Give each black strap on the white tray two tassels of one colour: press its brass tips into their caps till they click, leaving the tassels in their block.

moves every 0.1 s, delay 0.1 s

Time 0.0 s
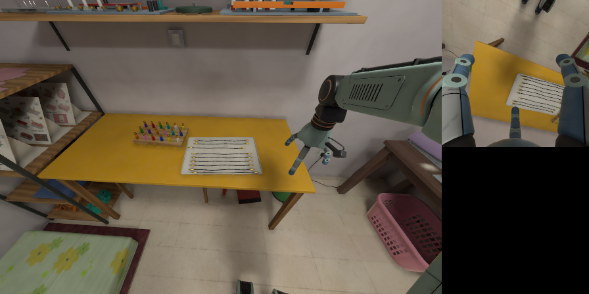C546 R572604337500600501402500522142t500418647i571541647m429541647e556517255 E512546

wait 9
R500500500500501500500t500501500i499500500m501500500
R500500500500508500500t500512500i490494500m510494500
R500500500500517500500
R500500500500524500500t500511499i491495499m509495499
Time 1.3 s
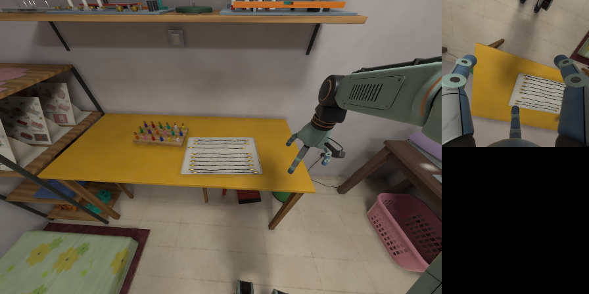C546 R572604337500600501406500534128t500428647i563536647m437536647e556517255 E512546

R500500500500528500500t500507499i491495499m509495499
R500500500500530500500t500506500i490495500m510495500
R500500500500532500500t500505500i490494500m510494500
R500500500500534500500t500505500i489494500m511494500
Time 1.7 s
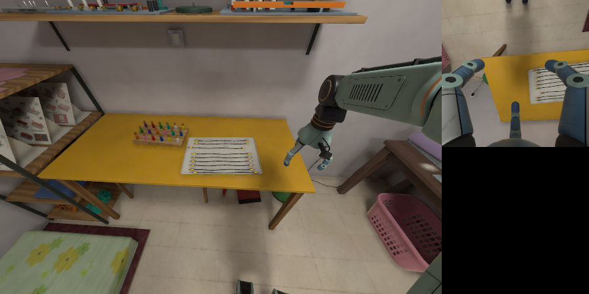C546 R572604337500600501431499572107t500436647i552530647m448530647e556517255 E512546

R500500500500533500500t500507500i490494500m510494500
R500500500500532500500t500508500i490494500m510494500
R500500500500530500500t500509500i490494496m510494496
R500500500500525500500t500509500i490494492m510494492
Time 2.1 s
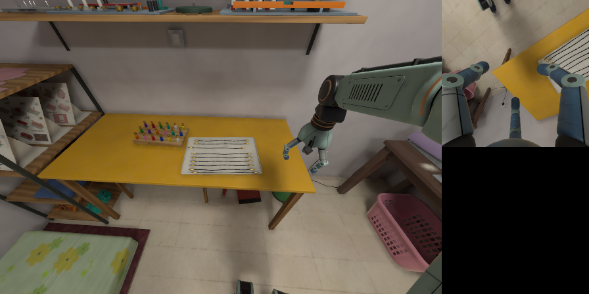C546 R572604337500600501473499596082t500445647i540523646m460523646e556517255 E512546

R500500500500520500500t500509500i489494488m511494488
R500500500500512500500t500510498i489494490m511494490
Rt500512493i490494494m510494494
Rt500512489i491494497m509494497
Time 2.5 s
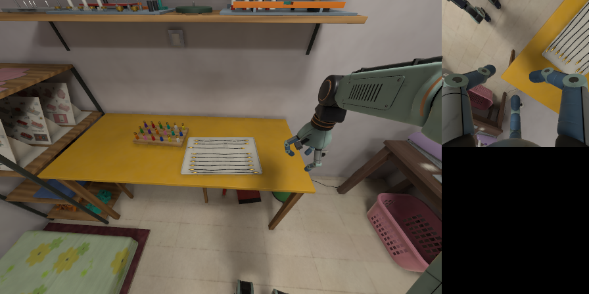C546 R572604337500600501492499600052t500458644i526515634m474515634e556517255 E512546

Rt500512489i491494499m510494499
Rt500510492i495497499m505497499
Rt500508497i495498500m505497500 B501501501
Rt500506499i495498500m504498500 B504504503
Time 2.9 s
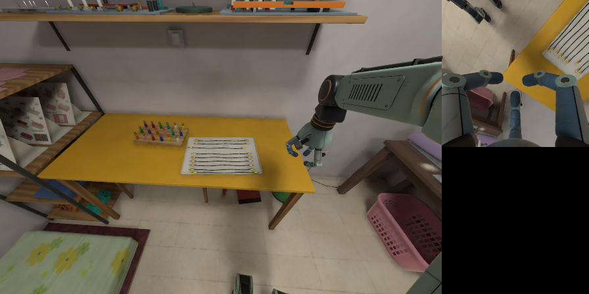C546 R572604337500600501492499600031t500472633i518510633m482510633e556517255 E512546

Rt500505500i496498500 B508508506
Rt500505500 B512512509
Rt500507500 B516515512
B520519515
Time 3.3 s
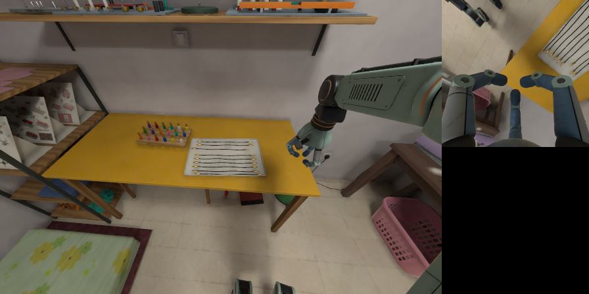C546 R572604337500600501492499600021t500479633i514509633m485509633e556517255 E512546

Rt500502500 B523523518
Rt500502498i496497497m505497497 B526526520
Rt500500499i499499499m501499499 B529529522
Rt500504498i496497497m505497497 B531531524
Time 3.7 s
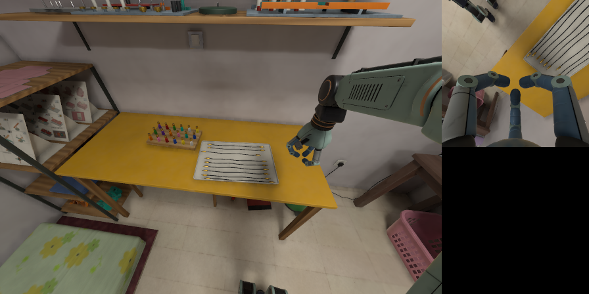C546 R572604337500600501492499600015t500482632i512507631m488507631e556517255 E512546

Rt500501501i502501501m498501501 B533533526
Rt500501501i502501502 B535535527
Ri503502502m497502502 B537537528
B538538529
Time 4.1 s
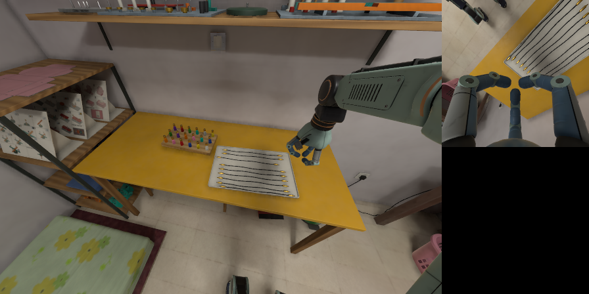C546 R572604337500600501492499600016t500483632i514508632m487508632e556517255 E512545

B538539530
B539539530
B539539530
B538539530
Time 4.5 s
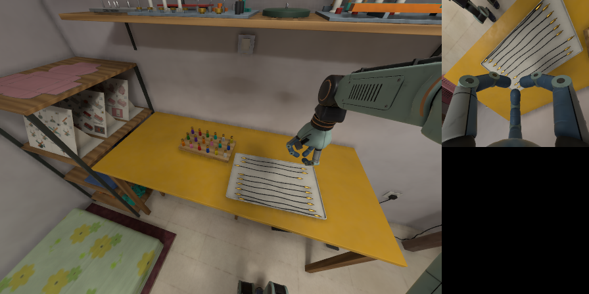C546 R572604337500600501492499600017t500483633i514508633m486508632e558517253 E512546

B537538529
B536536528
B535535527
B533533525
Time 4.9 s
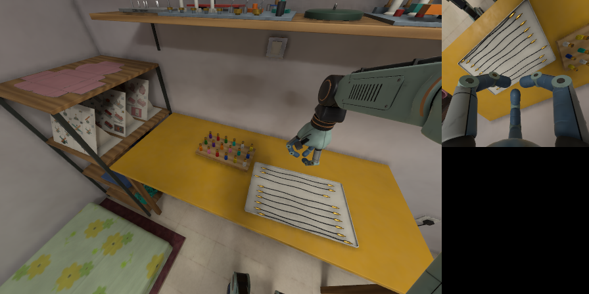C546 R572604337500600501492499600017t500483633i514508633m486508633e556517255 E512546

B530530523
B527527521
B524524519
B521521516
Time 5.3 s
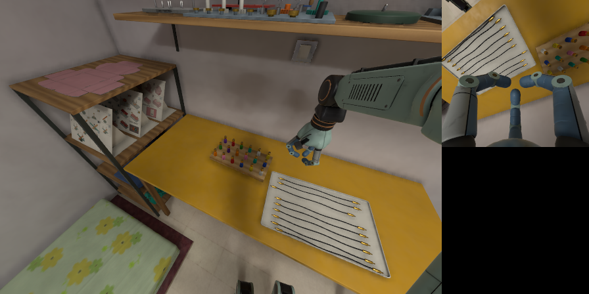C546 R572604337500600501492499600017t500483633i514508633m486508633e556517255 E512546

B518517514
B515514511
B511510508
B506506505
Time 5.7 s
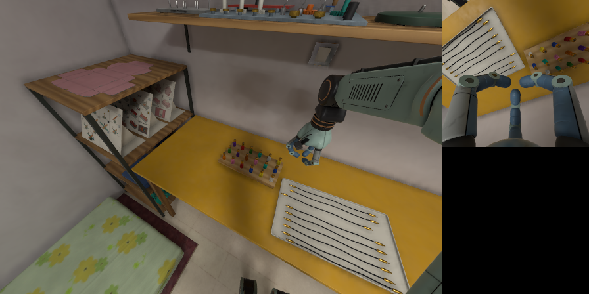C546 R572604337500600501492499600017t500483633i514508633m486508633e556517254 E512546

hold
hold
hold
hold
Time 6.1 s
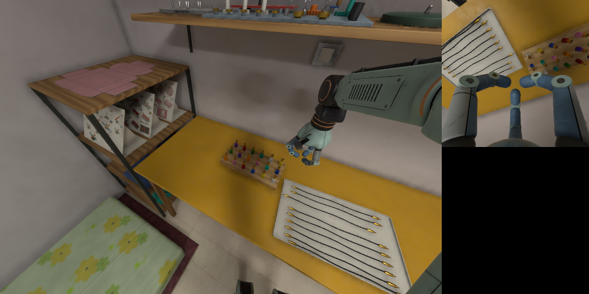C546 R572604337500600501492499600017t500483633i514508633m486508633e556517255 E512546

hold
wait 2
E498500
E482501
E453503
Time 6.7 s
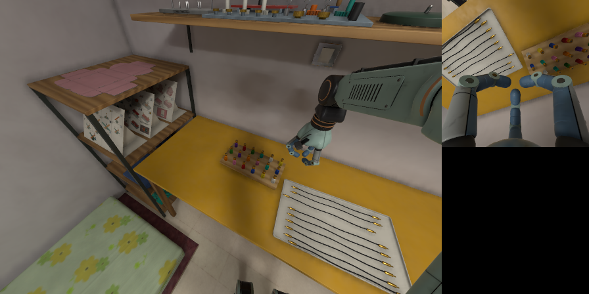C546 R571604337500600501492499600017t500483633i514508633m486508633e556517255 E512546

E418506
E391508
E377509
E380508
